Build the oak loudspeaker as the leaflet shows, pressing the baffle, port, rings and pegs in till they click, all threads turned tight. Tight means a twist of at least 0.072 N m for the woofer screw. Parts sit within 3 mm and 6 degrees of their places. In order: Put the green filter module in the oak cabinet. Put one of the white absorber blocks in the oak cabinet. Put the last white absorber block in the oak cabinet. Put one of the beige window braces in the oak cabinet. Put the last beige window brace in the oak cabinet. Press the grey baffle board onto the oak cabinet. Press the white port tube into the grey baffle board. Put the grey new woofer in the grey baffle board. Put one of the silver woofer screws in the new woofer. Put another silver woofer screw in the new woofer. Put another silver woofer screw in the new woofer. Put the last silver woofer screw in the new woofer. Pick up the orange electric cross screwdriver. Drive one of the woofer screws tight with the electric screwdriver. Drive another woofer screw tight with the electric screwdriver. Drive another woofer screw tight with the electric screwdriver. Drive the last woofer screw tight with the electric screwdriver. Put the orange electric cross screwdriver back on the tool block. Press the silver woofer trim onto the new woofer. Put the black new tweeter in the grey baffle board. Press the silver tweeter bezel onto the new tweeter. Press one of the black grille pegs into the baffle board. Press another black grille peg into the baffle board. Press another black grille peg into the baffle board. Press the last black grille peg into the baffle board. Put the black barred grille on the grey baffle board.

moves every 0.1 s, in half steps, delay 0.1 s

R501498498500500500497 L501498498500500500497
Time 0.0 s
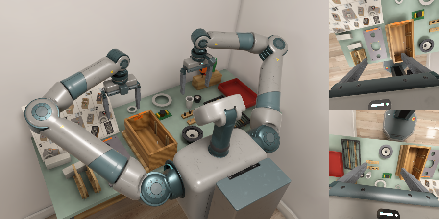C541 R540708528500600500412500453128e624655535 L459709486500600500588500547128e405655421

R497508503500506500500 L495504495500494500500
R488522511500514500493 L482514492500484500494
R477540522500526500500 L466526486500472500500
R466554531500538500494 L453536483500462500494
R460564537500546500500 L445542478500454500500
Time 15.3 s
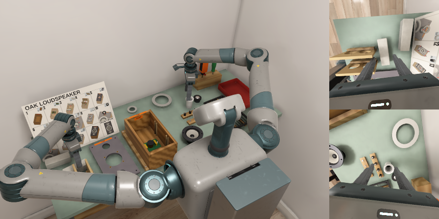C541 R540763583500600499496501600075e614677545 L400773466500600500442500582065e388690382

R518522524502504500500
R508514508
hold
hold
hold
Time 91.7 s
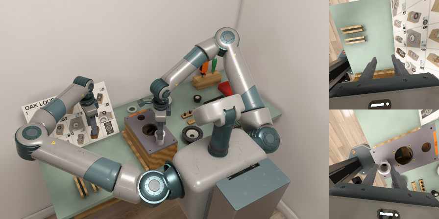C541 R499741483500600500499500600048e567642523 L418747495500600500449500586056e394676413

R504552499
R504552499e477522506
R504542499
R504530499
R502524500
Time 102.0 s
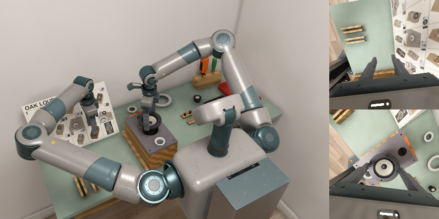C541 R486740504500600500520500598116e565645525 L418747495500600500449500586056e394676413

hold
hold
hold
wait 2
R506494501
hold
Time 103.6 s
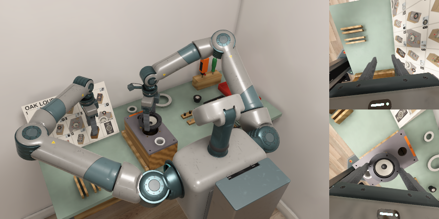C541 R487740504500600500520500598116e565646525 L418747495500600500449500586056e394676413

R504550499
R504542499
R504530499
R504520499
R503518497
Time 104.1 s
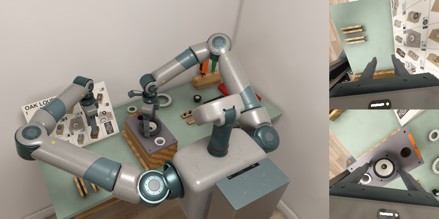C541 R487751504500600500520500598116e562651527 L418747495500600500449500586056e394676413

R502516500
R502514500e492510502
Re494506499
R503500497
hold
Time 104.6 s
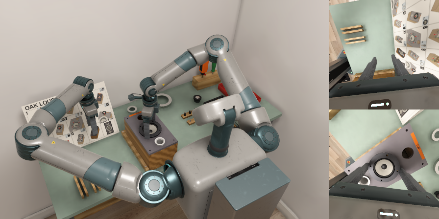C541 R487755504500600500520500598116e561653528 L418747495500600500449500586056e394676413

hold
R504500499500500500512
hold
hold
hold
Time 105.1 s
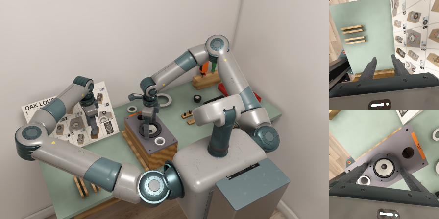C541 R487755504500600500520500598128e561653528 L418747495500600500449500586056e394677413

R502490500
R502476500
R502464500
R504460499
R504468499
hold
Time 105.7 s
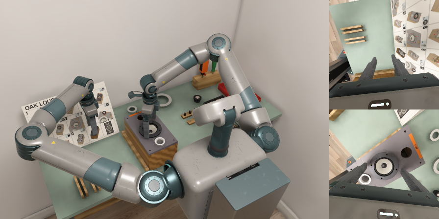C541 R487750504500600500520500598128e562651527 L418747495500600500449500586056e394677413

R502492500
hold
hold
hold
B500498504
B500493515
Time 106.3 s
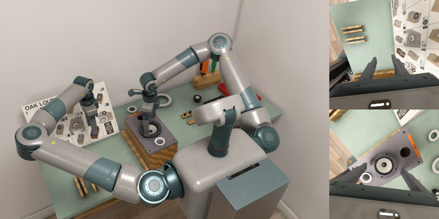C541 R487748504500600500520500598128e563650527 L418747495500600500449500586056e394677413

B501485532
B501478547
B502473558
B502470564
B503468567
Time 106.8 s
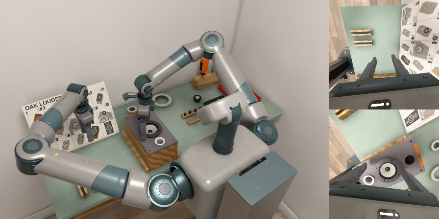C541 R481748498500600500506500600128e553650532 L413747480500600500438500578056e401676396

B502469566
B502473559
B502478548
B501485534
B500492518
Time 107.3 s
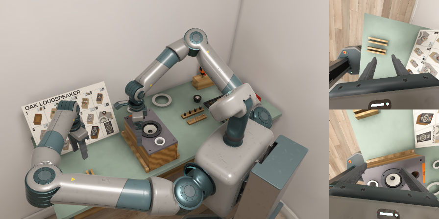C541 R472748488500600500483500599128e535650537 L411747455500600501422500562056e418677370

hold
hold
R505496503500500500494
R515484513
R533472527500502500493
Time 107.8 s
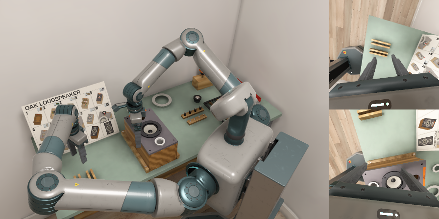C541 R471748486500600500480500598122e532650537 L411747451500600500420500560056e421677366

R560472551500504500500
R584484572500506500493
R598494587500508500500
R603498592500508500493e608498572
R605500592500508500500e613500567
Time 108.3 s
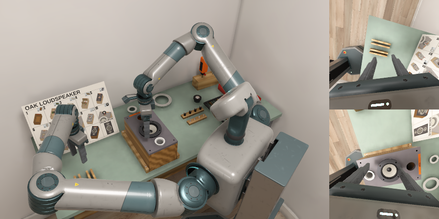C541 R481745495500600500483500598108e547647547 L411747451500600500420500560056e421677366

R605500592500508500493e619506564
R605498592500508498500e624514560
R605500592500508498493e627520555
R605506592502508500500
R602516590502508500493
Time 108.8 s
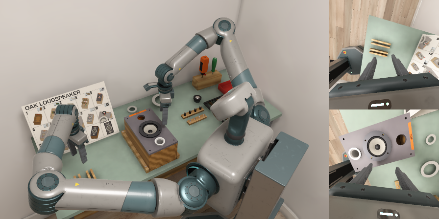C541 R505745517499600499489501599087e574648561 L411747451500600500420500560056e421677366

R598536587
R592556580500506498493e607582550
R586574576500506498500e598598546
R582582573501506498493e597612544
R581586571502506500500e594608531
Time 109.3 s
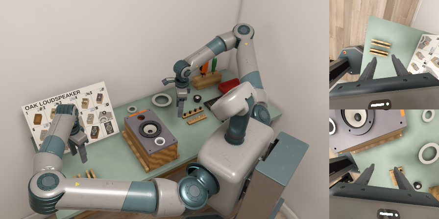C541 R526753536499600499494501600073e600662571 L411747451500600500420500560056e421677366

R578586567502506500493e596604522
R568582560502506500500e581594513
R555576548502504500493
R534562529
R517546512500502500493
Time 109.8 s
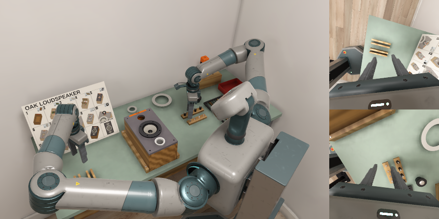C541 R541772550500600500498500600052e620683576 L411747451500600500420500560056e421677366

R505526503
R502510500500500500493
hold
R501498498502500500493
hold
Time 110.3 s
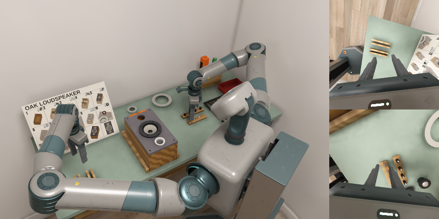C541 R543778552500600499499501600038e622687576 L411747451500600500420500560056e421677366

R500498498
hold
hold
hold
R497498497
hold
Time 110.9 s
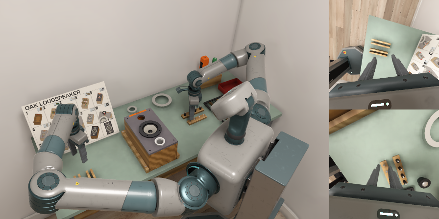C541 R543778552500600500499500600031e621687576 L411747451500600500420500560056e421677366

hold
hold
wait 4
R502512500500500500497
R504524499
R504534499500500500497
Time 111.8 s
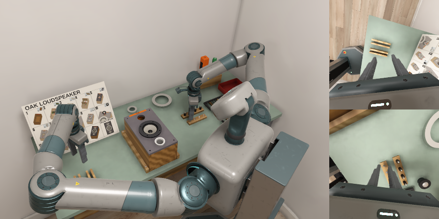C541 R543779552500600500499500600028e620687577 L411747451500600500420500560056e421677366

R504536499e497532505
R502532500500500502497
R502526500
hold
R501506498500500500500
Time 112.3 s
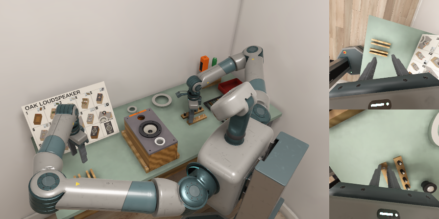C541 R543786552500600500499500600022e620692577 L411747451500600500420500560056e421677366

hold
R501498498500500500497
hold
R501498498500500500497
hold
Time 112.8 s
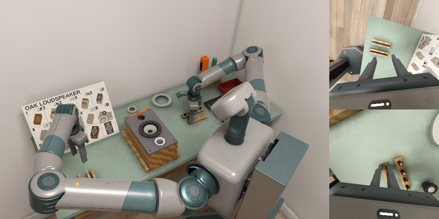C541 R543787552500600500499500600016e620693577 L411747451500600500420500560056e421677366

R500498498500500500497
R500498500
R500498500500500500497
hold
R501498498500500500497
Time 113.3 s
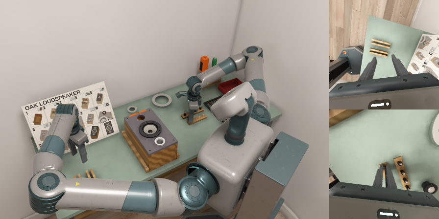C541 R543787552500600500499500600009e620693577 L411747451500600500420500560056e421677366

hold
hold
hold
R502482500
R502466500
R501450498
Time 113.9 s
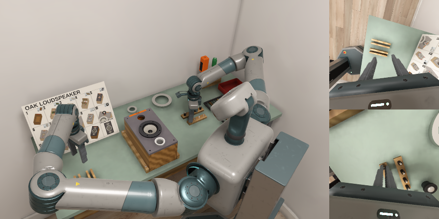C541 R543786552500600500499500600008e620693577 L411747451500600500420500560056e421677366

R497442497
R482428484
R460414471
R438406456e422440503
R423404445e403428499
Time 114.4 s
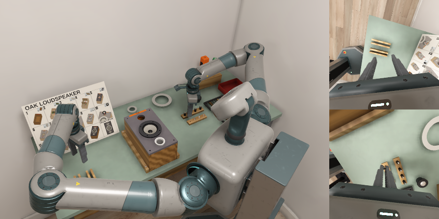C541 R540773550499600500499500600008e619688577 L411747451500600500420500560056e421677366

R415404440e389426492
R414406437e392428487
R414406437e392428479
R413410437
R408418434
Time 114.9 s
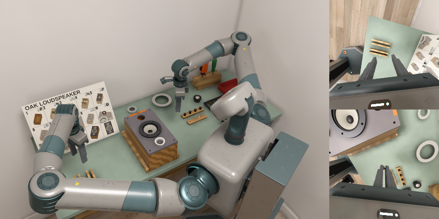C541 R521751536500600500499500600008e598672575 L411747451500600500420500560056e421677366

R402430429
R397454424
R395478423e372470455
R405506433e385488460
R425526446e406502468
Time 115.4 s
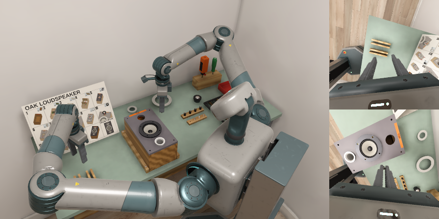C541 R498740521500600500499500600008e572661567 L411747451500600500420500560056e421677366

R457538467
R482538486
R497526497
hold
hold
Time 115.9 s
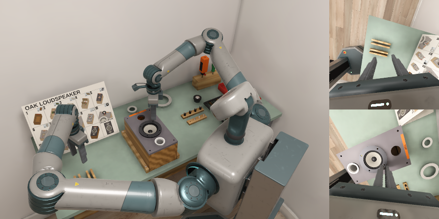C541 R491747516500600500499500600008e559662563 L411747451500600500420500560056e421677366

hold
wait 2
R504498501
hold
R504498501
hold
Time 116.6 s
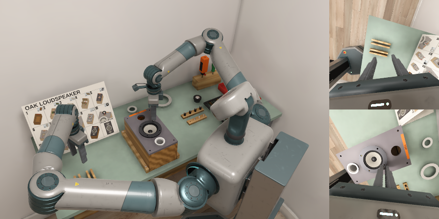C541 R491747516500600500499500600008e560663563 L411747451500600500420500560056e421677366

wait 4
R498504500
R492512500
R494518499
R496518501
R502512500
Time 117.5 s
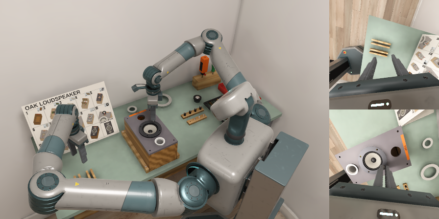C541 R490748516500600500499500600008e558664563 L411747451500600500420500560056e421677366

hold
hold
hold
hold
R502504500
R502510500
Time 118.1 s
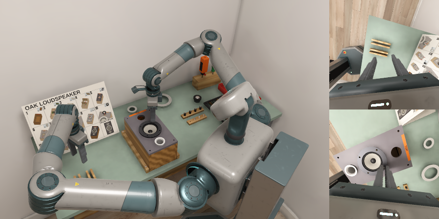C541 R490750516500600500499500600008e558665564 L411747451500600500420500560056e421677366

R502514500
R502514501
R502510501500508500500
R502504501500516500500
R502502501500526500500
